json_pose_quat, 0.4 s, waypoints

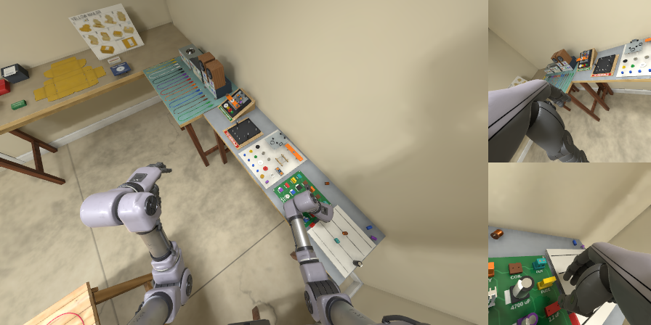R 316 -400 76, -3 -12 -99, -33 -94 12, 24, tips 15 27 124, 22 66 125, 5 66 125, -11 40 66, -27 38 60. L 428 265 373, 6 6 -100, -99 15 -5, 96, tips 15 12 123, 26 -105 124, 5 -106 125, -16 -106 122, -40 -102 103. Base. Head -6 64. Camera 221 -6 930, 43 -4 -90, -10 -100 0
{"right": {"position": [0.316, -0.400, 0.076], "rotation": [0.062, 0.984, -0.168, -0.005], "gripper": 0.024, "thumb": [0.015, 0.027, 0.124], "index": [0.022, 0.066, 0.125], "middle": [0.005, 0.066, 0.125], "ring": [-0.011, 0.040, 0.066], "little": [-0.027, 0.038, 0.060]}, "left": {"position": [0.428, 0.265, 0.373], "rotation": [0.044, -0.651, 0.758, 0.002], "gripper": 0.096, "thumb": [0.015, 0.012, 0.123], "index": [0.026, -0.105, 0.124], "middle": [0.005, -0.106, 0.125], "ring": [-0.016, -0.106, 0.122], "little": [-0.040, -0.102, 0.103]}, "base": [0.000, 0.000, 0.000], "head": [-0.099, 1.122]}

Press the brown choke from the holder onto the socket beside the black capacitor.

{"right": {"position": [0.210, -0.513, 0.063], "rotation": [0.004, 0.985, -0.171, 0.000], "gripper": 0.023, "middle": [0.005, 0.067, 0.125]}, "left": {"rotation": [0.045, -0.651, 0.758, 0.002]}}
